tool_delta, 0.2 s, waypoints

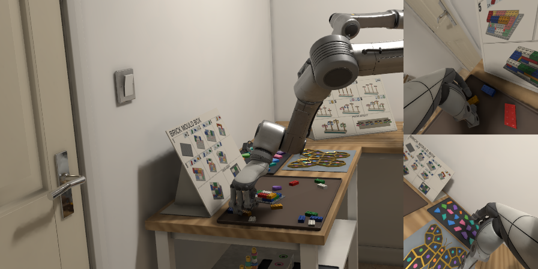R 427 232 2014, 0 100 0, -97 0 23, 104, tips 9 -10 133, 25 112 135, 7 113 135, -11 113 131. L 90 516 1438, 0 100 0, 69 0 73, 11, tips 17 -31 122, 18 -70 124, 7 -47 80, -11 -43 71. Camera 528, -1 19 98, 100 6 0

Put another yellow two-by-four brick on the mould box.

R500500500 L500500500500500500493t501495500i501506500m500500499r500500500
